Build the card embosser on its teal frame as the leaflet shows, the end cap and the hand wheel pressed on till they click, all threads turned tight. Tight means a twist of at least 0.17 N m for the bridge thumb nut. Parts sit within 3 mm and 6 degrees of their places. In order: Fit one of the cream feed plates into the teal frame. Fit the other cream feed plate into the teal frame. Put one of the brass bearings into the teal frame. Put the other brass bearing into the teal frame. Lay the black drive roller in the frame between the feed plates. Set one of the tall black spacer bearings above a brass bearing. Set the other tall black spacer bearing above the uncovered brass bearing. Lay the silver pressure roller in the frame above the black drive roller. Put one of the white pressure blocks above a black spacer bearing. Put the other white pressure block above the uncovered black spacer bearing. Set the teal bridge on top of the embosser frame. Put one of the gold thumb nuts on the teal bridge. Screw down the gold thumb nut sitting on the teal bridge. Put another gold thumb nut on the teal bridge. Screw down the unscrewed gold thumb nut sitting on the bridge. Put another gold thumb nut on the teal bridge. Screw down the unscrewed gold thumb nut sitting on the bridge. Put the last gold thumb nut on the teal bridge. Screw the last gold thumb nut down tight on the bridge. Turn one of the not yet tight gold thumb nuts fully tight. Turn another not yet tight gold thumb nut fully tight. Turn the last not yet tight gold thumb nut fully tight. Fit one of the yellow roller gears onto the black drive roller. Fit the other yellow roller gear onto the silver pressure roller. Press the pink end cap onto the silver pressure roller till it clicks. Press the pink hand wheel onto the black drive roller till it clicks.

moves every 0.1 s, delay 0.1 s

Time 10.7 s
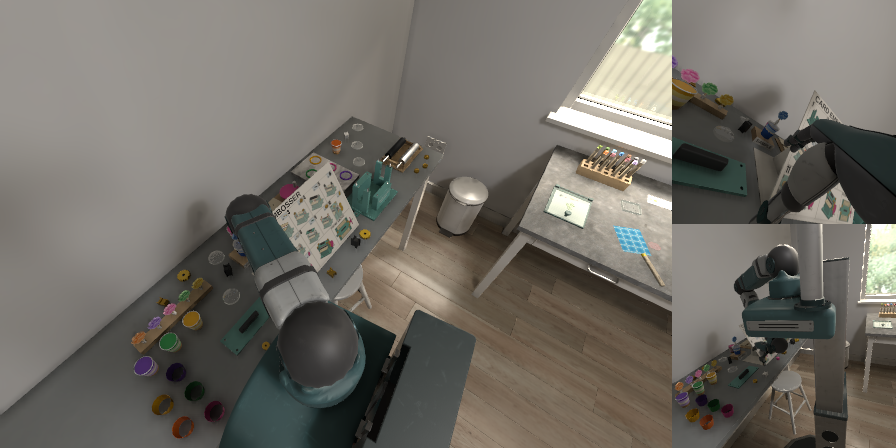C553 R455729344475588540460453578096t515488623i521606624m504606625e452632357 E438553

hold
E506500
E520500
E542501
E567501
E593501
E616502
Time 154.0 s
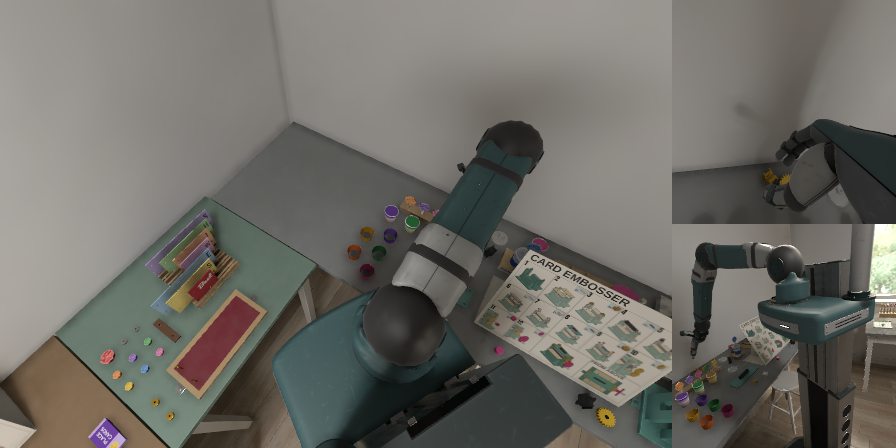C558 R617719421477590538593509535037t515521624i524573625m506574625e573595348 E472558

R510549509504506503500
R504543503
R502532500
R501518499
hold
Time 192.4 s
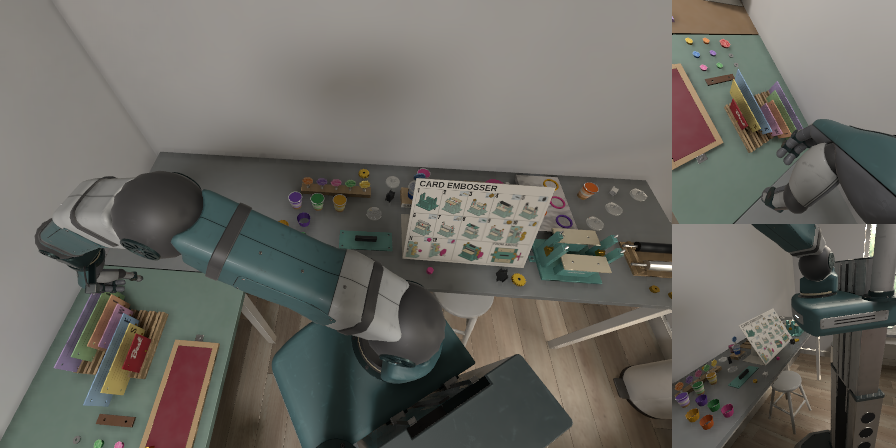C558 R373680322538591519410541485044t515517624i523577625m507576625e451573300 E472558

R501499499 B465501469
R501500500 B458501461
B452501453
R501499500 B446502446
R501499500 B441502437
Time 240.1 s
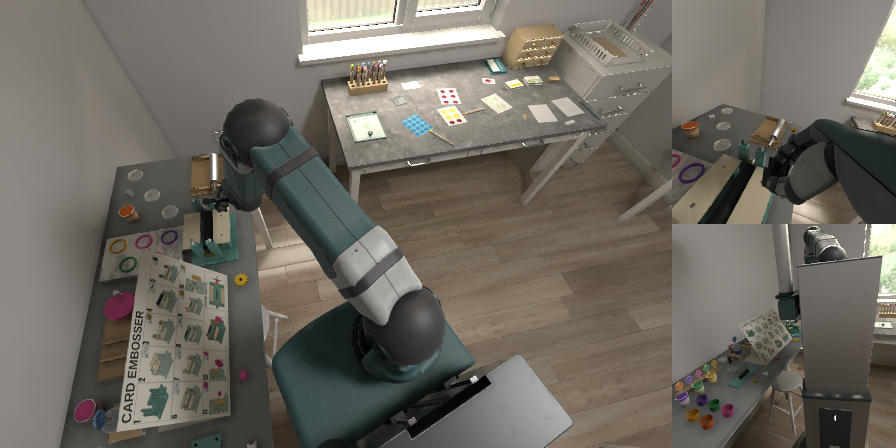C558 R410698395448585495487498599015t516531624i524562625m506562625e472578339 E472558

R500500500
hold
hold
hold
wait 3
R495487504
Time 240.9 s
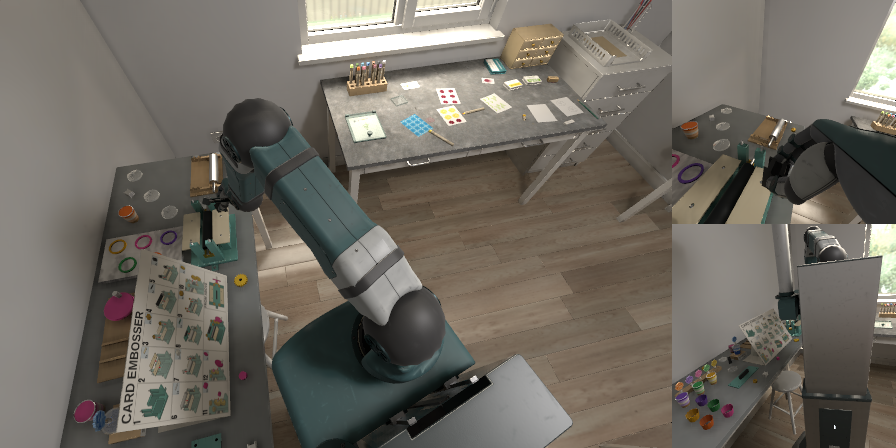C558 R410698395448585495487498599015t516531624i524562625m506562625e472578339 E472558

R487477510500499500500t500515495i498491497m500495498
R473484518500498499500
R462500525499497498500
R456508529
R458511529500498499500
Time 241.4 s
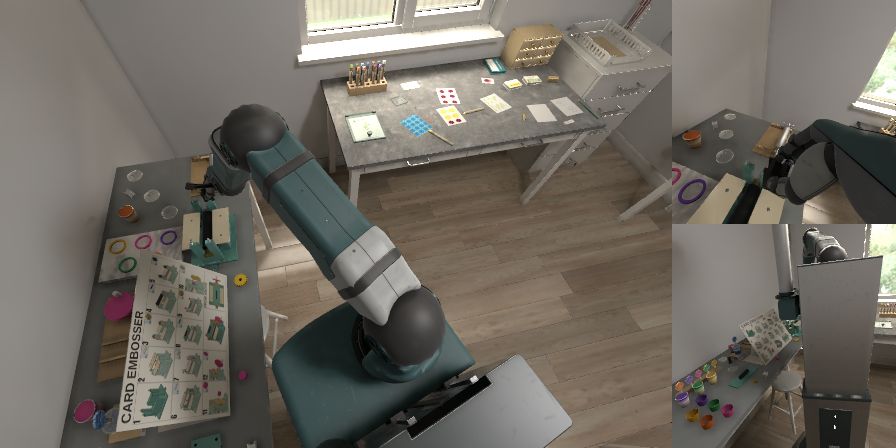C558 R395694405450586492484499599015t515531624i524562625m506563625e469584339 E472558

R467520523501498499500
R478529515
R489530508
R497525503
R501514500500500500500
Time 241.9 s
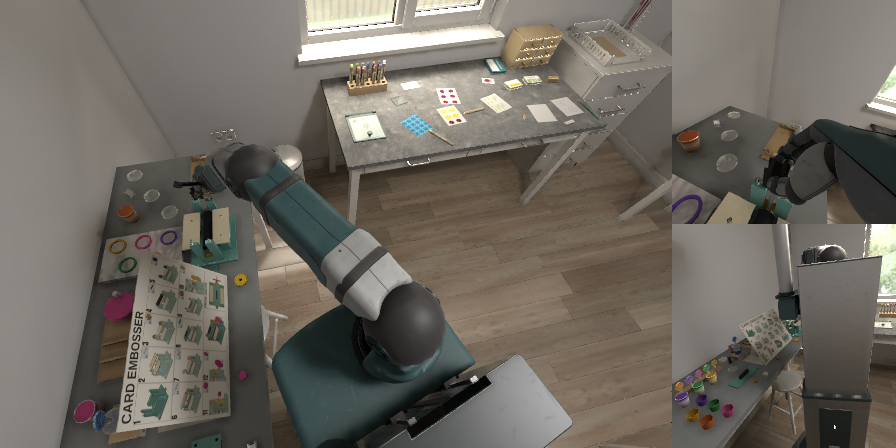C558 R384706412451587491481499598015t515532624i524562625m506563625e465602341 E472558

hold
hold
hold
Rt503515495
hold
hold
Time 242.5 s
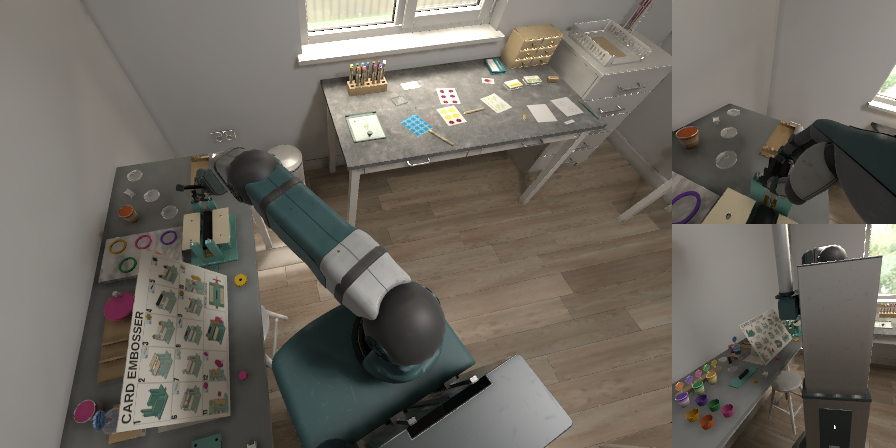C558 R385708412451587491481499598015t515532624i524562625m506563625e464605342 E472558

R500502500500501502500
R500504500500502503500
R501505500
R501505500
hold
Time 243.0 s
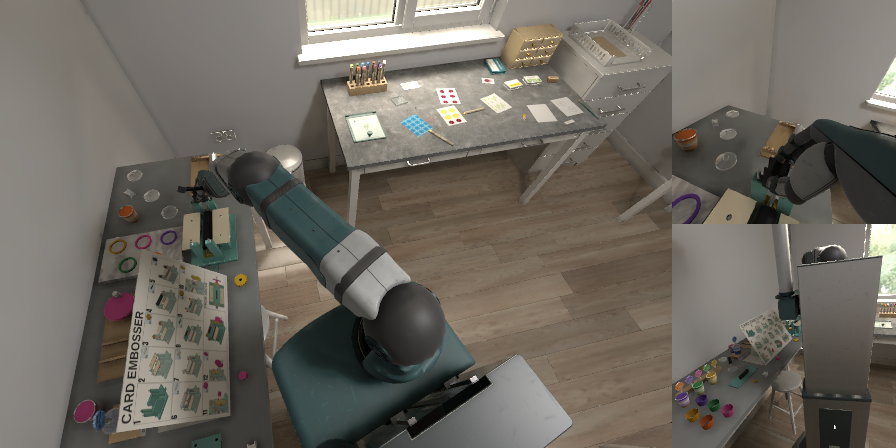C558 R385709412449585492483499599015t516532624i524562625m506563625e464606342 E472558

hold
R500500500
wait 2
R500507500
R500515500
R500519500
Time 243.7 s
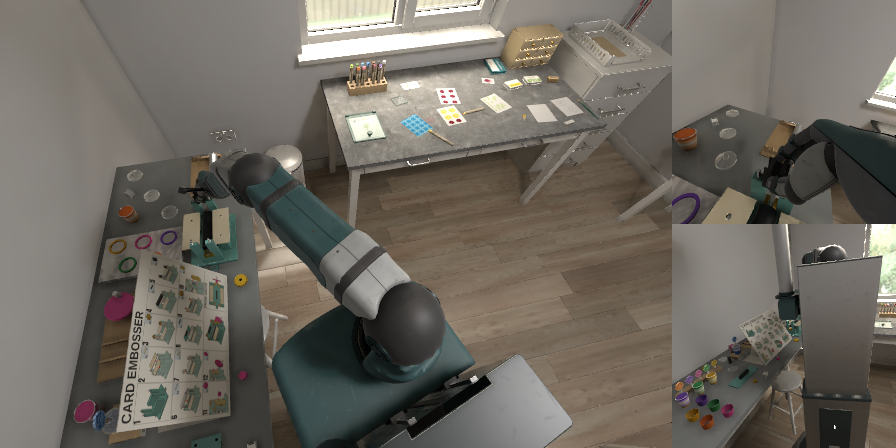C558 R385711412449585492483499599015t516532624i524562625m506563625e464608342 E472558

R500519500
R500519500
R500518500
R500516500
R501514500
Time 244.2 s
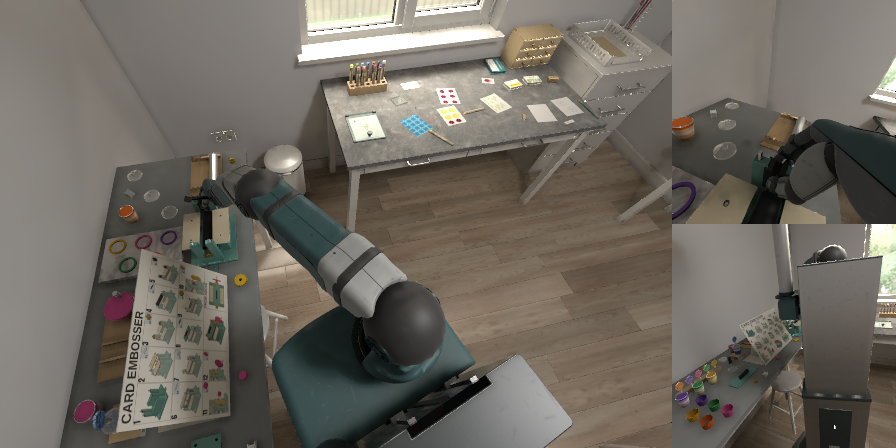C558 R384722412449585492483499599015t516532624i524562625m506563625e464620342 E472558

R501508500
hold
hold
Rt501511497i499493498m500496499
Rt500504499i500498499m500498499
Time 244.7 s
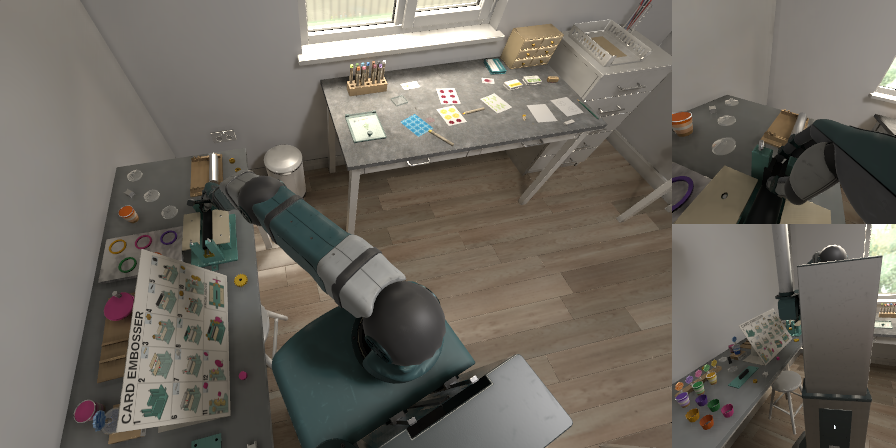C558 R385725412449585492483499599016t516532624i524562625m506563625e465622341 E472558

Rt500499500i500501500m500501500
Rt500497500i500503500m500503500
R500500500t500495500i500505500m500505500
Rt500493500i500507500m500506500
Rt500495500i500505500
hold
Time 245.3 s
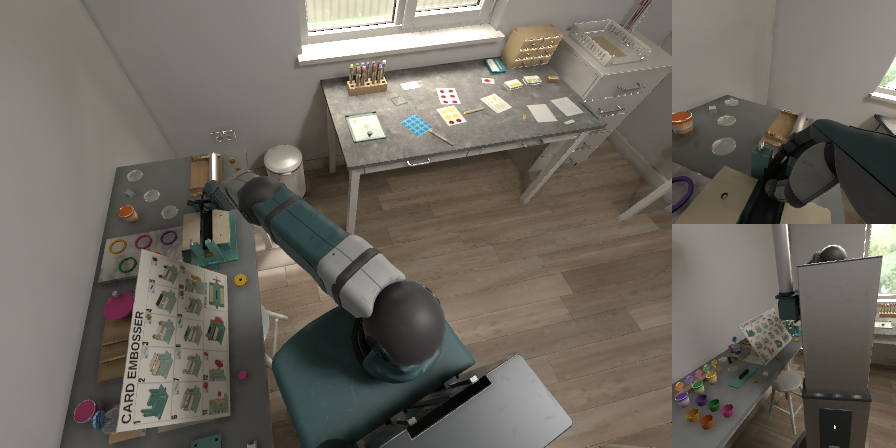C558 R385725412449585492483499599027t515526624i524568625m506568625e465622341 E472558

hold
hold
R500491500
R500481500
R500473500
R500472501
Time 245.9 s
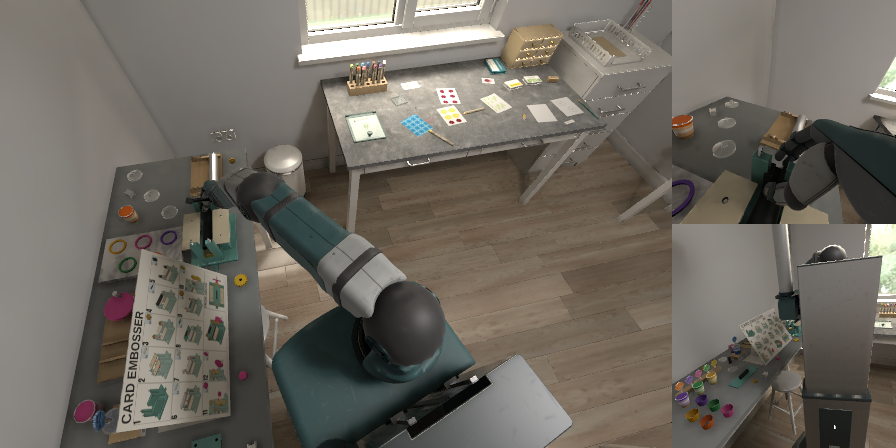C558 R385721412449585492483499599032t515523624i524570625m506571625e465618342 E472558

R500473508499501500500
R500475515499502500500
R500481517
R501489514500501500500
R501495508500501500500
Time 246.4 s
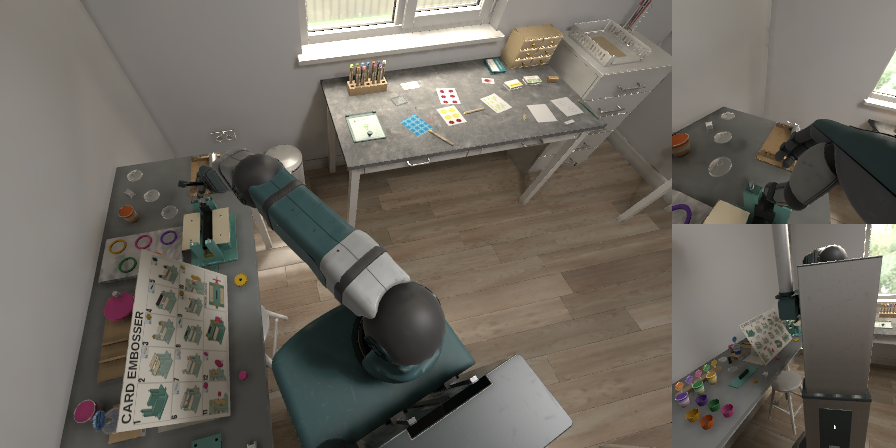C558 R384708417448585493485499599032t515523624i524570625m506571625e465609343 E472558

hold
R500500501
hold
hold
hold
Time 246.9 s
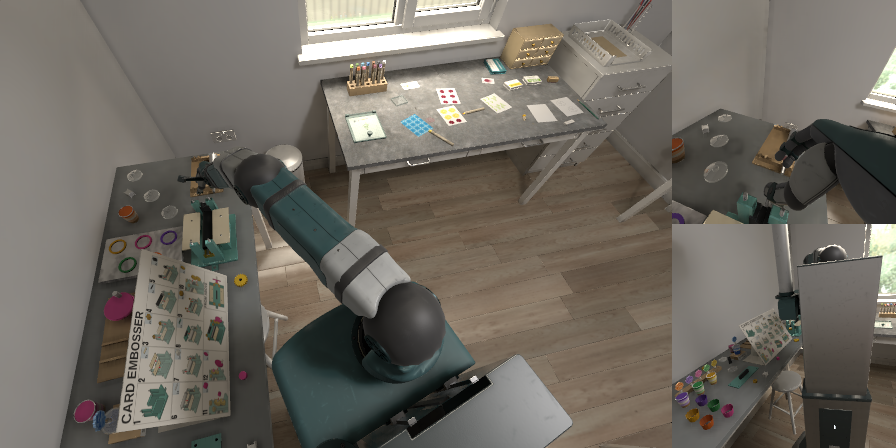C558 R385707419448585493486499599032t515523624i524570625m506571625e466610343 E472558

hold
R500487500
R500474500
R500465500
R501463499
R500461500
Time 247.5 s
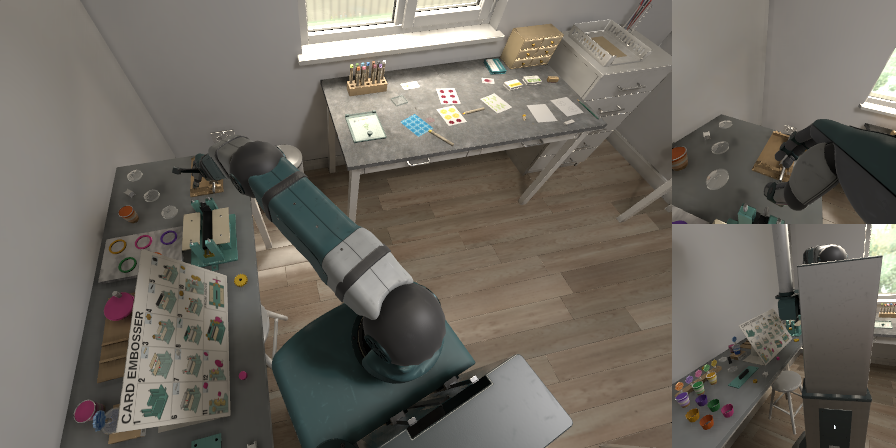C558 R385696419448585493486499599032t515523624i524570625m506571625e466602343 E472558

R499462499500499499500
R496463495500498499500
R492465490501497499500
R488470484502494498500
R483476478503492496500
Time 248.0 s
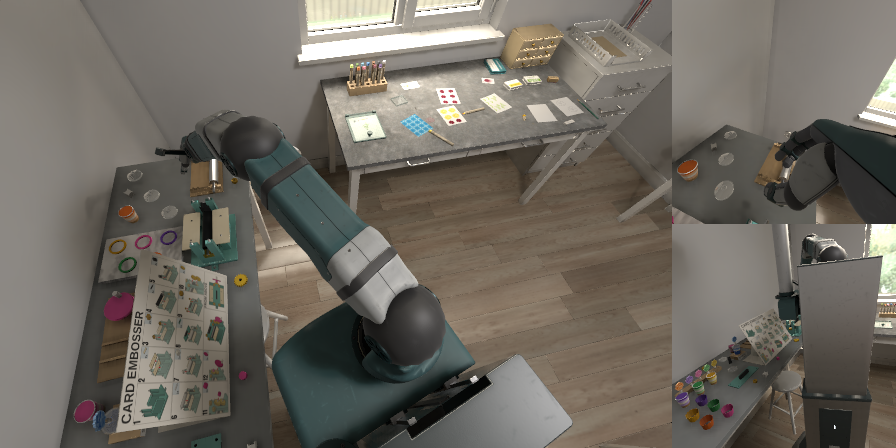C558 R382675415450586492481498598032t515523624i524570625m506571625e468584338 E472558

R480484473503490495500
R479490471503490495500
R479495468503489496500
R479498467504489496500
R479499467504489496500
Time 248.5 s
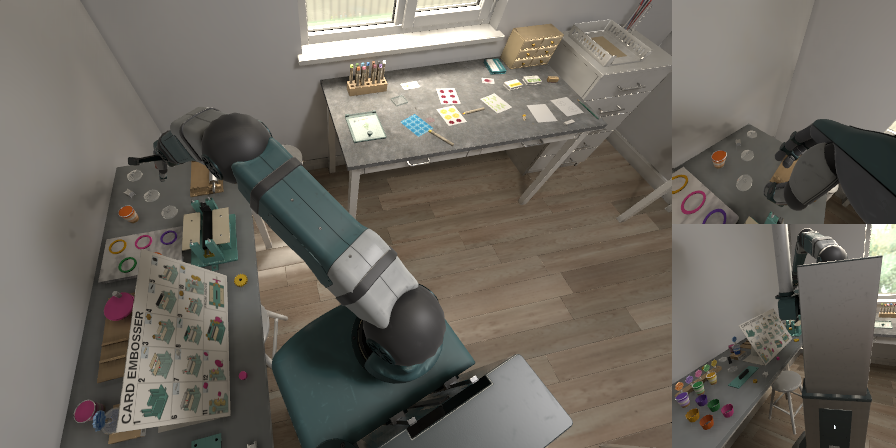C558 R372670400459591489462494592032t515523624i524570625m506571625e464579332 E472558

R480500466504488496500
R481500466504488496500
R482500465504488496500
R483499464504489496500
R483499464504489496500
